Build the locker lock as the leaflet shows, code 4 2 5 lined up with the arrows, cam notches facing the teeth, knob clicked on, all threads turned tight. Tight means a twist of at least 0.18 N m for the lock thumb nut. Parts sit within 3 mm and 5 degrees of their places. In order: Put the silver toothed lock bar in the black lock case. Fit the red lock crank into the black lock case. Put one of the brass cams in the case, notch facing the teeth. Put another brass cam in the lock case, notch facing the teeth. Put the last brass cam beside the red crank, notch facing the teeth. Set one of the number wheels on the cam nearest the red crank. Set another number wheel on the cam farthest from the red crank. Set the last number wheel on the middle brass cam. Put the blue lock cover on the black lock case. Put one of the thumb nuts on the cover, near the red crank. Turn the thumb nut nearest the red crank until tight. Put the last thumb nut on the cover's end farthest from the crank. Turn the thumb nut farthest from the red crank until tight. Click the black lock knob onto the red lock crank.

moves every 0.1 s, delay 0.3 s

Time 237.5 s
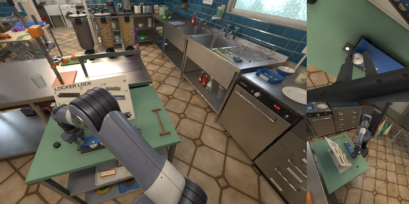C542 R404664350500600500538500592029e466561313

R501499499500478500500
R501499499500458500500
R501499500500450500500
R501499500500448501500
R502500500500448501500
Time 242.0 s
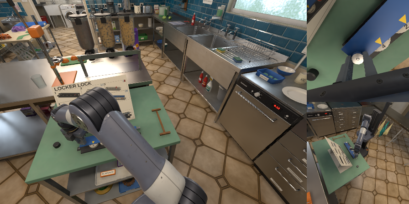C542 R404664350500600500595500469025e465561313

R501500500500552500500
R501500500500551500500
R501500500500552500500
R501500500499553500500
R501500500499553500500
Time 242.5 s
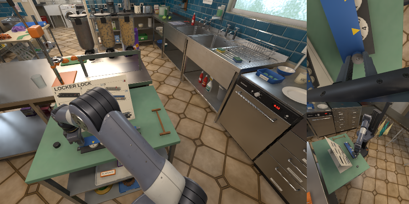C542 R404664350500600500526500403025e465561313

R501500500500551500500
R501500500500552500500
R501500500500552500500
R501500500500551501500
R501500500500551501500
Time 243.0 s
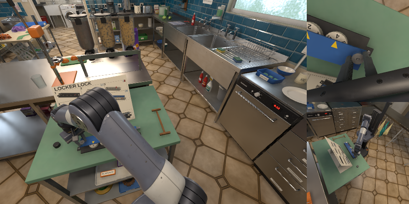C542 R404664350500600500441500419025e465561312

R501500500499552500500
R501500500499552500500
R501500500500553500500
R502500500500552500500
R502500500500552500500
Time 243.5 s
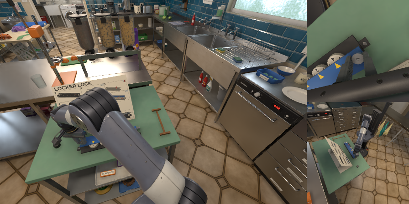C542 R404664350500600500401500513025e465561313

R502500500500552500500
R502500500500552500500
R502500500500549500500
R501500500500530500500
R501500500500512500500
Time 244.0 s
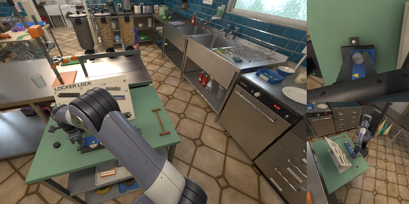C542 R404664350500600500449500586025e465561313

hold
R501500500500501500493
R501500500500500500510
R501500500500500501509
hold
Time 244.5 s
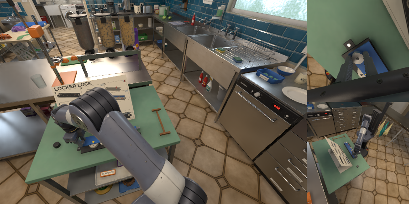C542 R404664350500600500502500600026e465561313

hold
hold
hold
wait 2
R501498499
hold
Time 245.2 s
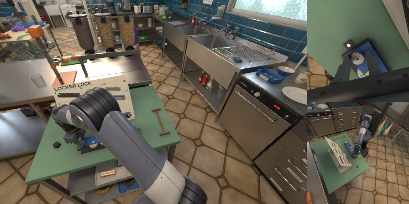C542 R404664350500600500502500600035e465561313

R501499499
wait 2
R501491500
R499483500500500500521
R487479500500499504500
R472481501500498509500
R459488502500497513500
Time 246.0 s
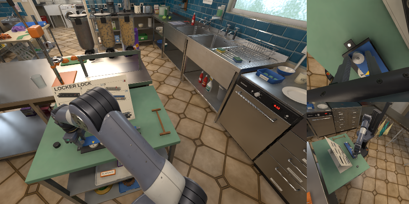C542 R404663349500600500502500600035e466561312

R450494503500497515500
R449497503500497515500
R455498502500497514500
R467498502500497511500
R480498501500498507500
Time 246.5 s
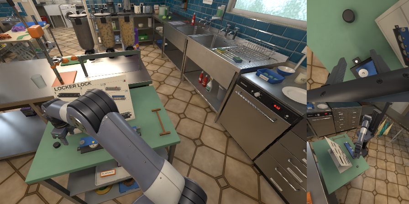C542 R386655350482598499498501600056e463563312

R491498500500499504500
R498499500500500502500
R501499500
hold
R500500499
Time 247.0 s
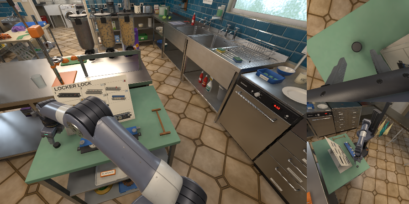C542 R370655351467594498494500600056e459570314

R497505499
R493512498
R490519497
R489522497501500501500
R492521498
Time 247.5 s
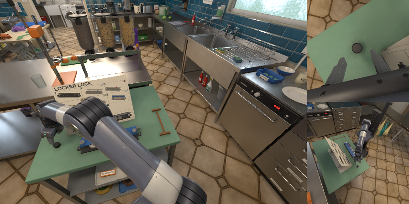C542 R369656351466594498494500600056e458571314

R497518498
R500515499
R501513499
R501506500
hold
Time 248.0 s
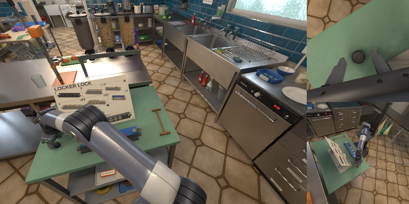C542 R364667350466594498494500600056e453579315

hold
hold
R502499500500500500460
R501499500500500500460
R501499499500500500460
R501499499500500500460
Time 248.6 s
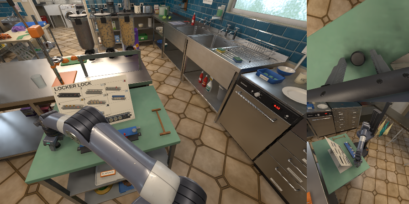C542 R364671350466594498494500600056e452581315

R501499499500500500466
hold
R502494500
R502486500
R502473500
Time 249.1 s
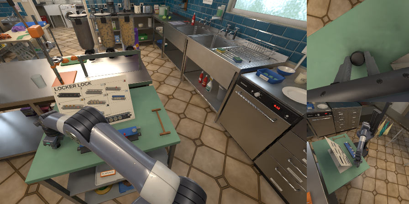C542 R364671350466594498494500600031e452581315

R502460500
R514461501500502500500
R533472504500506500500
R548485507500508499500
R553492508500508499500
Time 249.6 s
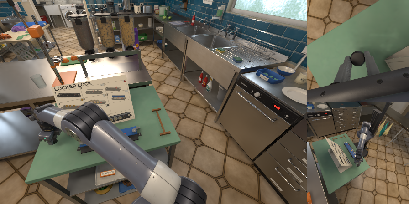C542 R365658350466594499494499600031e455576314

R554496507500509499500
R554496507500509499500
R554496507500509499500
R554496507500509500500
R553496507500508500500
